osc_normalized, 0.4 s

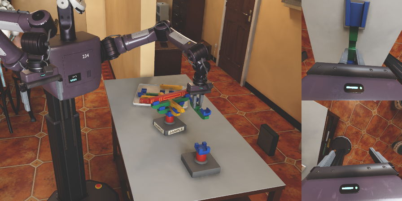R 412 -307 496, 0 0 -100, 0 -100 0, 110. L 546 404 281, 0 0 -100, -45 -89 0, 21. Base. Camera 1306 -673 977, -63 62 -46, 69 72 2

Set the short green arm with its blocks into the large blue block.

[-0.002, -0.005, 0.000, 0.003, 0.002, 0.000, -1.00, -0.002, -0.004, 0.003, 0.000, 0.000, 0.000, 0.99, 0.196, -0.107, 0.000]
